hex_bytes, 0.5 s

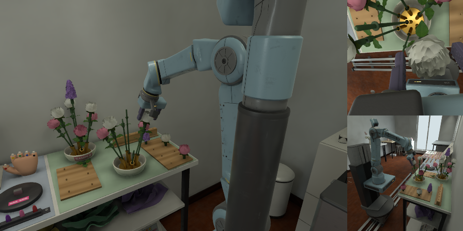R -125 286 760, -39 90 19, 78 21 59, 61. Base. Camera 534, 0 35 94, 100 0 0

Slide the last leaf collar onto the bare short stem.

75973953176881A8C8280800800800
